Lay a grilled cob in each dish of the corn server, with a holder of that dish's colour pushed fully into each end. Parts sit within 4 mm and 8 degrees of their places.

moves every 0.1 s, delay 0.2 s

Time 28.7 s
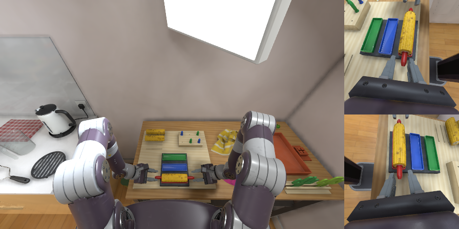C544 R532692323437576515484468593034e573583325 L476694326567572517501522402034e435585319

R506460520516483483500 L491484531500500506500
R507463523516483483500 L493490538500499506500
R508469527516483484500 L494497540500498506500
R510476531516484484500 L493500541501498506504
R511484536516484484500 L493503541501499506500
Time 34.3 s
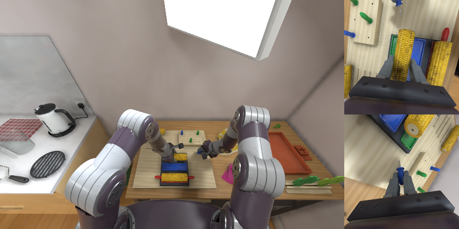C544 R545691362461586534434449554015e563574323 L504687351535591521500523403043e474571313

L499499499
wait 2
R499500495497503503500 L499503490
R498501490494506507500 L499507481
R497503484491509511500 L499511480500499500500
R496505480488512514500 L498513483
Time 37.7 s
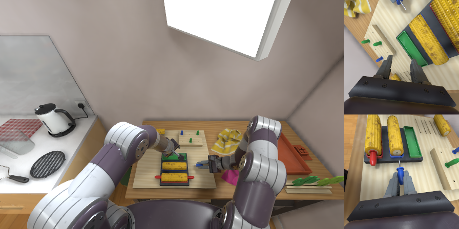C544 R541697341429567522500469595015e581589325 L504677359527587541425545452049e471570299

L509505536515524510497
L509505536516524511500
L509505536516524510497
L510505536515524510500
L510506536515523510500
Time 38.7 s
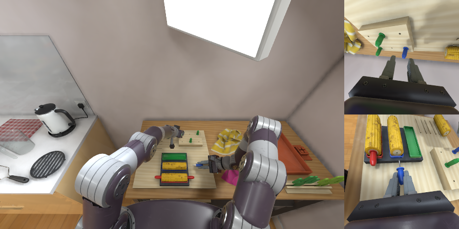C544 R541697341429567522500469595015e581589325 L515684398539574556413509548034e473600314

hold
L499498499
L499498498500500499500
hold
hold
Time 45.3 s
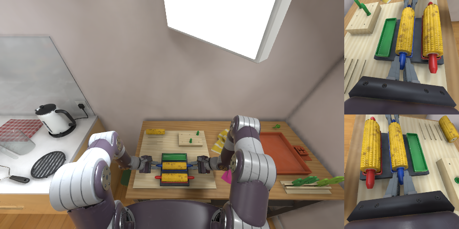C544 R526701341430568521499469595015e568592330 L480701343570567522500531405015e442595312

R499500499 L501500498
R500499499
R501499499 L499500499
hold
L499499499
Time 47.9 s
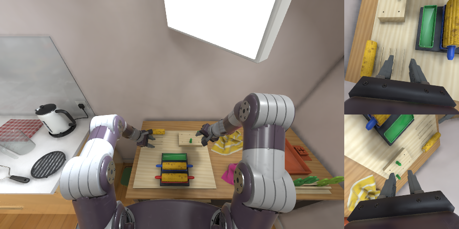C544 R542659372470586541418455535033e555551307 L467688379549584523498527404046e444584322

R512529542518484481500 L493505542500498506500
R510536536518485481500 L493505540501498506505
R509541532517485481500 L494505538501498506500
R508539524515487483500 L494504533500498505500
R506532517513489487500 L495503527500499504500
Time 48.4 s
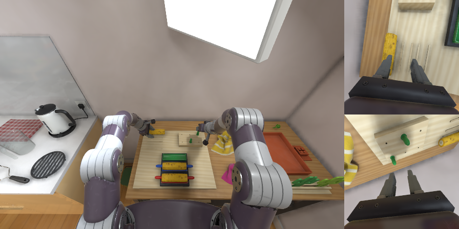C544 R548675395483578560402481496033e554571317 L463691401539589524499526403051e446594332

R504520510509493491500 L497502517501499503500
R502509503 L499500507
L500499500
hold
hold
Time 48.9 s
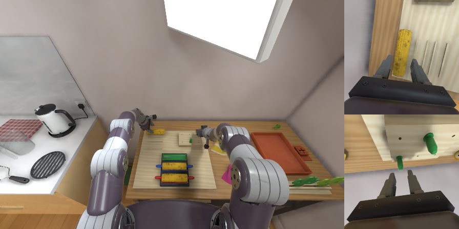C544 R550687402486571569402500480033e554593317 L461693412534591524499526403051e447605337

hold
hold
hold
hold
R500499499
hold
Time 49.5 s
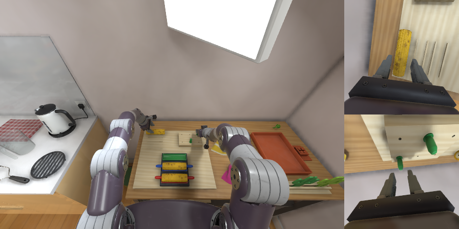C544 R550687402486571569402500481033e554593317 L461693412534591524500526403051e447605337

R500506501 L502505500
R499517505 L506516503500499500500
R498523508 L509524505
R498521510 L510525506
R499516508 L508519504
R499509505 L505512501
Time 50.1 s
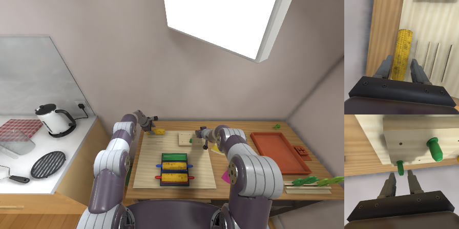C544 R549694405486571569402500480033e553599320 L464699413533591524500526403051e448612339

R499504502 L502505500
L501501499
R500499499501500500466 L500499498500500500460
L500499498500500500460
R500499499500500500500 L500499499500500500460
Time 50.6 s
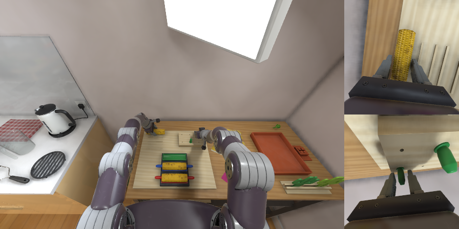C544 R549699407486571569402500480033e553605322 L466705415533591524500526403051e450621339

L500499499501500500490
R500491499 L500491498501500500490
R500479499 L501478497500500500490
R499473494498502503500 L509468489
R498476487494506508500 L521469472
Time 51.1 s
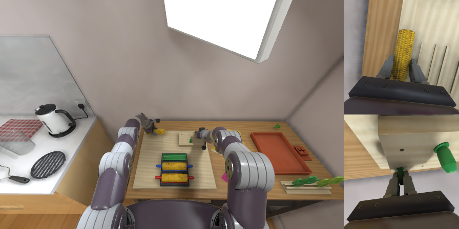C544 R549698407486571569402500480015e553604322 L466704415533591525500526403043e450619339

R498485479489510514500 L532476458
R498494474486513518500 L538485450
R497500473485515519500 L541491448
R496503472484515519500 L541493448
R496503473485514519500 L540493448
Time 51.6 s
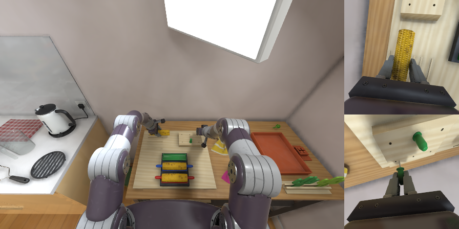C544 R548688400482577561402480496015e555588324 L478692400533591526501527404043e457594333

R496503474486514518500 L539493449
R496503477488512515500 L535494454
R497503482490509512500 L528495462
R498503488493505508500 L518496475
R498501495497502504500 L508498489
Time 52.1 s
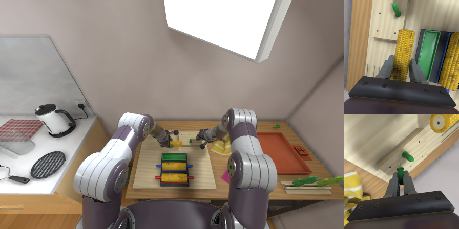C544 R546690388470583547416454529015e558581327 L499689374533591525501527404043e469581319

hold
hold
hold
hold
L500498498
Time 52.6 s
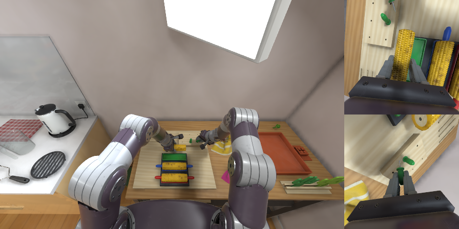C544 R546691385466584543421450536015e560581328 L504689368533591524500526403043e472579316

hold
hold
hold
R499500495498503503500 L499502492
R498501489495506507500 L499505484
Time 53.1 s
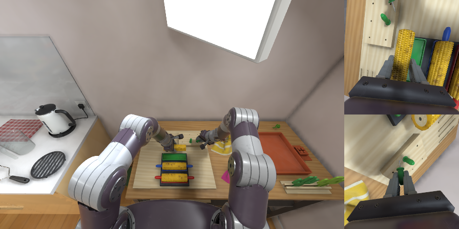C544 R546691385466584543421450536015e560581328 L504689368533591524500526403043e472579316

R497502483491509511500 L499507482
R496504479488511515500 L499508484
R495506477487513517500 L499510487
R496506478487513517500 L499512490
R496506478487513517500 L499511493
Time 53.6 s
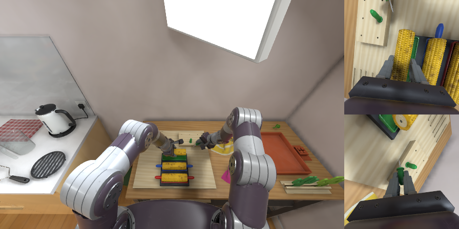C544 R545692378457582537438443555015e563581328 L504693362533591525500526403043e471581312

R496505478486513518500 L499509495
R495505478487513517500 L499507497
R495506478487513517500 L499506498
R496506480488513516500
R497506482488511515500 L499500499500500500510
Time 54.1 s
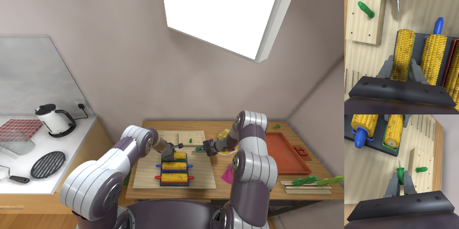C544 R543696366440574530474447580015e570586329 L504699359533591524500526403043e471586310

R497505485491509513500
R498503489493507509500
R498501493496504505500
hold
hold
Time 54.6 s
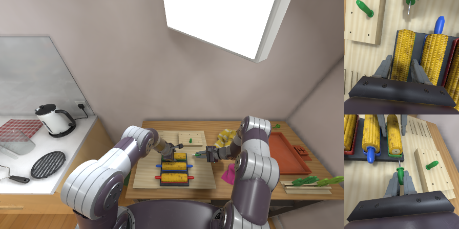C544 R541699359430565529500459591015e577593329 L503699359533591524500526403053e471587311

hold
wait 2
L498494498504506502500
L496487497508512504500
L494481496511517505500
L494477496512521506500
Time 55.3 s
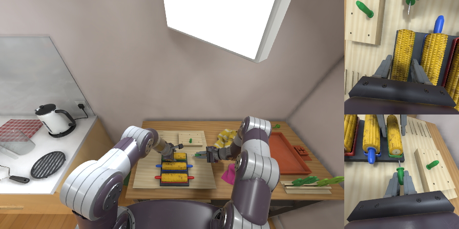C544 R541699359429564529501460591015e577593329 L503698359533591525496528404053e471587309

L496476499513523507500
L499476501514523507500
Re500500499 L503476504514524507500e496489488
L506476507514524507500e499490493
L509478509514524507500e500492495
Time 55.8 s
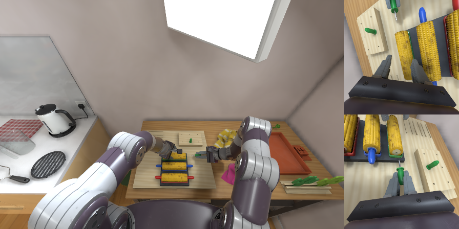C544 R541699359429564529500460591015e577593329 L502687359534588534459546421053e467581299

L510481510514523507500e501495497
L511484512514523507500e502498500
L513488513514524507500e502501504
Re500500501 L514492513514524507500e503506505
Re500500502 L515495515515524507500e503510506
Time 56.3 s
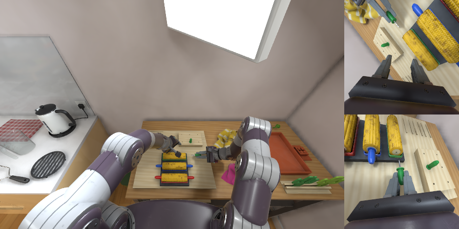C544 R541699359429564529500459591015e577593329 L507676364538583541425553462053e467577296

Re500500502 L516499516515523507500e504513508
Re500500502 L517501516514523506500e505515511
L517503516514524506500
L517505516515524507495
L516507516515523507500
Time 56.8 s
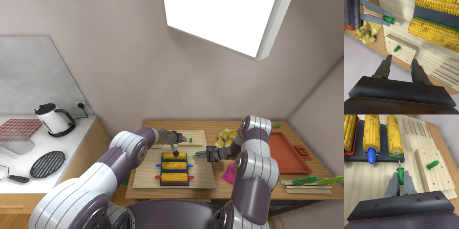C544 R541698359429565529500460591015e577592329 L515673373546578543412545512053e469581300

L516508515515523506495
L515510514515524506500
L514512513515524507494
L513513512514522506500
L512513511513521506497
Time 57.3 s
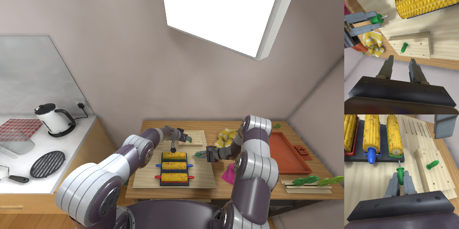C544 R541698359429565529501459591015e577592329 L525678382555573540424524560043e471594306

L509511508511517505500
L506508506509513503500e503512511
L502503502505507501500e502504508
hold
L499499499
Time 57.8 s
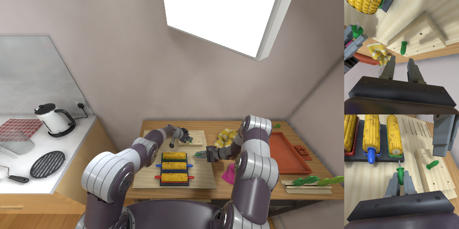C544 R541698359429564529500460591015e577592329 L531685387561571535449501586034e474606313

L499499499
hold
hold
hold
hold
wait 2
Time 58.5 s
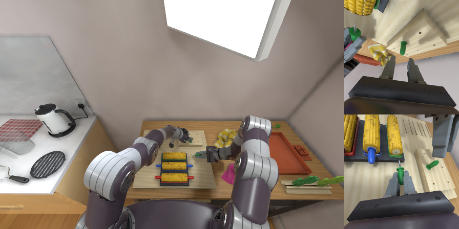C544 R541698359429564529500460591015e577593329 L531685388561571535450500587034e474606313

hold
L502510501
L505521503e506516510
L507524504
L507520504
L505513503e506511507
L503507501e505504507
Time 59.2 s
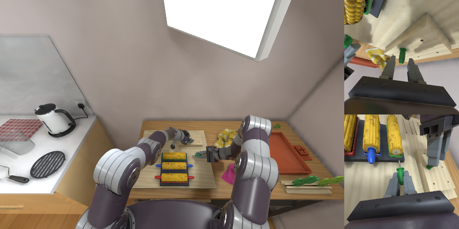C544 R541698359429565529501460591015e577592329 L534694389561571535451500587034e476611316

L501502500e503501504
L500501499501500500466e501501501
Le500501501
L499499499500500500500
hold
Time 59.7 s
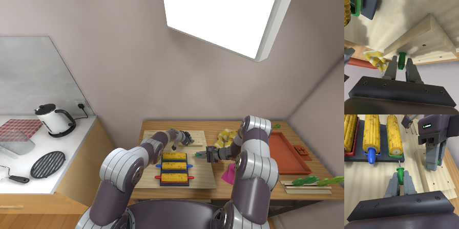C544 R541698359429564529500459591015e577593329 L536697390561571535450500587016e478615319

L499496499
L499485498
L497473498499499500500
L489470494494494497500
L479475490488488494500
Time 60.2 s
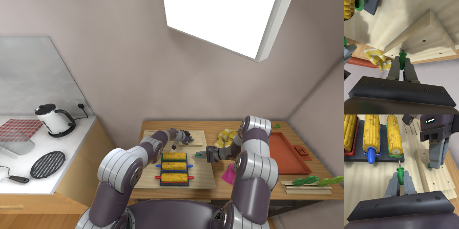C544 R541698358429564529500460591015e577593329 L535693390561571535450500587015e478612318

L470482488483484492500
L465489486480482491500
L463495486480481490500
L463498485480480490500
L464499486479480490500
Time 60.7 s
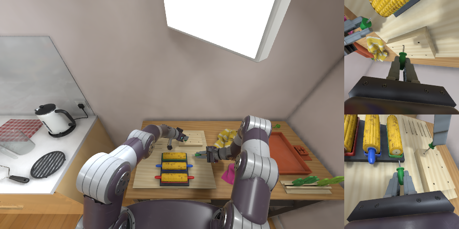C544 R541698359429564529500460591015e578593329 L522683385562572533432528567015e471598315

L463499486479480490500
L463500486479480490500
L463501486479480490500
L463502487480480490500
L463501487480480490500
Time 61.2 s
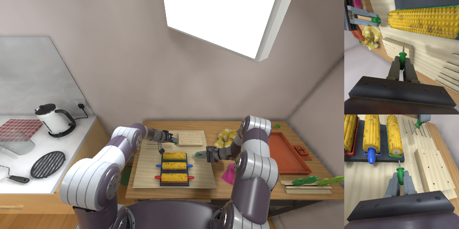C544 R541698359429564529500460591015e578593329 L503683378564571529423559523015e461591314

L463502486479480490500
L464502486479480490500
L464503486480480490500
L465504486480480490500
L466506485479480490500
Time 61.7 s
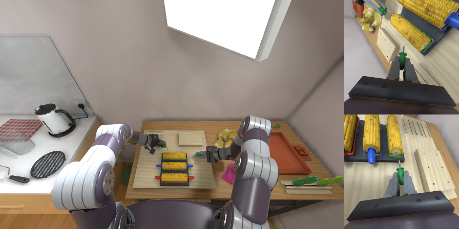C544 R541698359429564529500460591015e578593329 L484684371566569528437572471015e450588315

L467508484479480490500
L473512482480479490500
R499500499 L480516483480479490500
R494502499 L492521487480481490500
R488504498 L502523492482483491500
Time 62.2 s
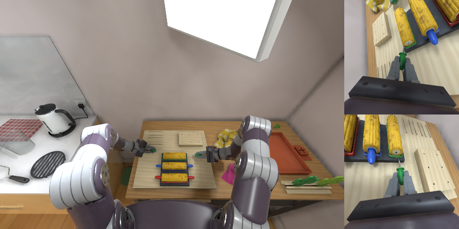C544 R541698359429565529500460591015e578593329 L468690363569567528470562427015e438589315

R485505498 L508520496485485493500
R486504498 L509515498490489495500
R492502498 L506507498495494498500
hold
hold
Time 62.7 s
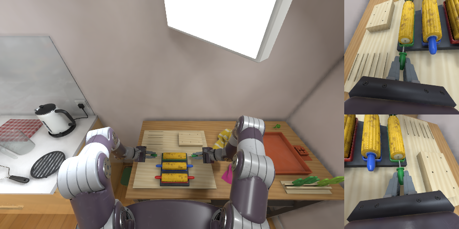C544 R535701358429565529500460592015e574595331 L470700360571564528499541409015e435598319

hold
L500500500
hold
L500499499
hold
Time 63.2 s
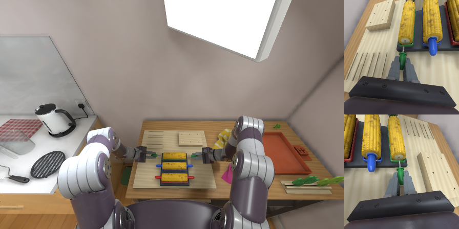C544 R535701358429565529500460591015e573595331 L470700360571565528499541409015e436598319

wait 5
L501499500
hold
hold
hold
R498499500500499500500 L503499498
R497499500 L507499497
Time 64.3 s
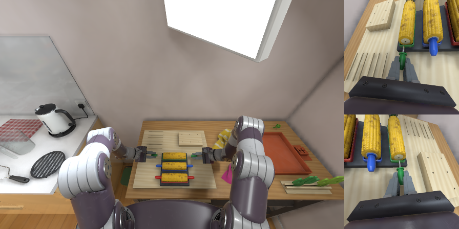C544 R535701358429565529500460591015e573595331 L470700360571565529499541409015e436598319

R496499499500499500500 L507500497
R494499499 L506499498
R492499499 L507499499
R491499499 L509499499
R490499499 L510499499
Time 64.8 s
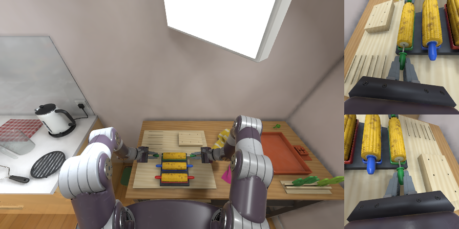C544 R533701358429565528499460592015e572595332 L473700360571565529499541409015e438598319

R490499499 L510499499
R489499499 L510499499
R489499499 L510499499500500499500
R490499499 L509499499
R489499498 L510499498
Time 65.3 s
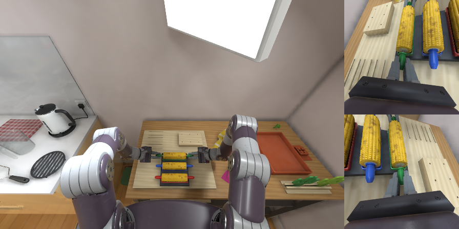C544 R529701359430565528499460592015e568594333 L478700360570565529499541409015e441598319

R491499499 L508499499
R493499499 L506499499
hold
hold
R496499499 L503499499
R498499499 L501500499
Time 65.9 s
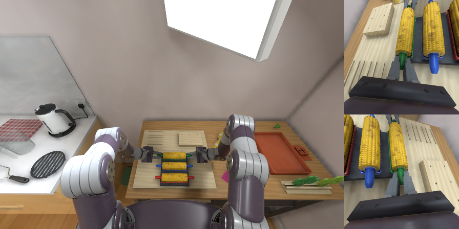C544 R526701359430565528499460592015e566594333 L480700360570565529500541409015e443598319

R499499499 L500500499
R500499499
hold
L499499499
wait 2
R501499499501500500518 L500499499500500500518
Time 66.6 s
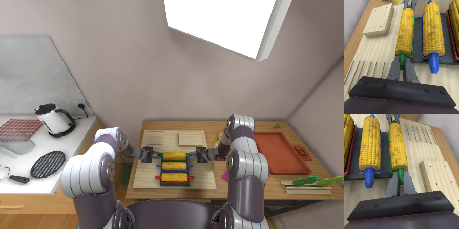C544 R526701359429565528499460592015e566594333 L480700360571565529500541409015e443598319

hold
hold
hold
R501497498 L499497499
R506490496500501497500 L493490497500499503500
